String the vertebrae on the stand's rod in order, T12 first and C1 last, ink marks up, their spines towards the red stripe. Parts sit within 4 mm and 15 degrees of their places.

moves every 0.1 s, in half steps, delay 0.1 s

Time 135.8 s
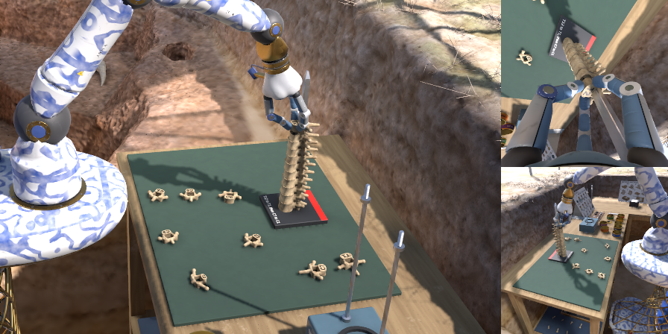C531 R538710658531595509592468524021t500491645i520511646m480511646e452618618

R500502500
hold
hold
Rt500496499i503502499m497502499
hold
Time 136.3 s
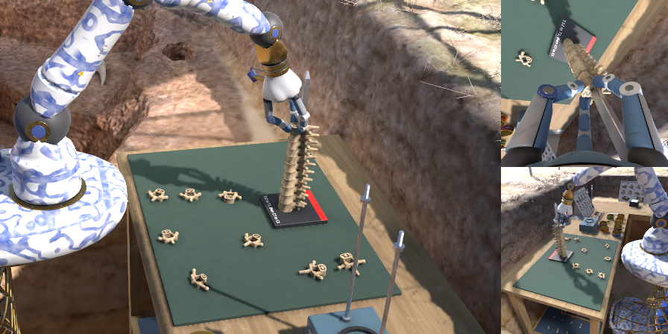C531 R538710658531595509592468524022t500490645i520511646m480511646e452618618

Rt500496499i503502499m497502499
Rt500495499i503502499m497502499
Rt500494500i505503500m495503500
Rt500491502i506504501m493504501
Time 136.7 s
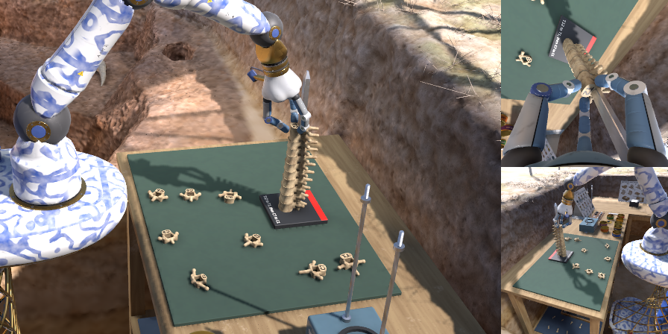C531 R538710658531595509592468524032t500484644i525514645m476514644e452618618

Rt500492503i507504502m493504502
hold
hold
R483494496i501501500
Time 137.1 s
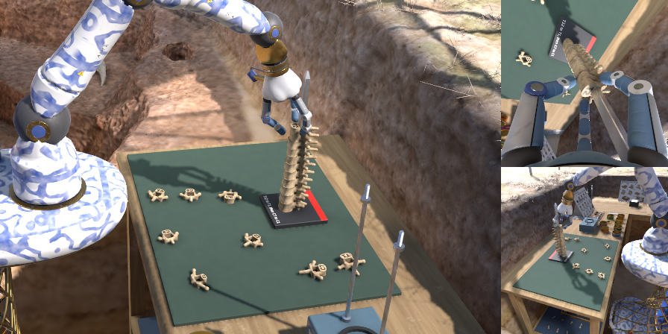C531 R538710658531595509592468524047t500476646i531518646m470518646e452618618

R465490491
R450484485500502500500
R446486480500504500500
R456494468499508502500
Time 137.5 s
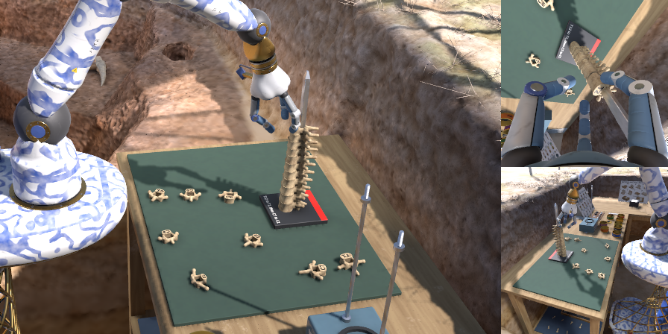C531 R529707655532594509592467522048t500476646i531518646m469518646e443613616

R475506454499514502500
R497524433499528502500
R512538414500542500500
R527548407502554501500
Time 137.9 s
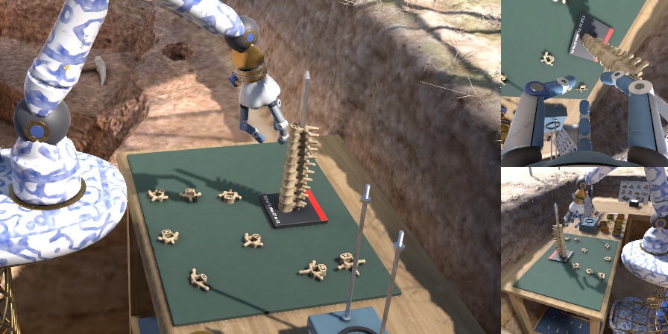C531 R526711644532595503594468508048t500476646i531518646m469518646e440611615

R539552410500558500500
R545554422499556502500
R549552431497554501500
R553552439498552499500
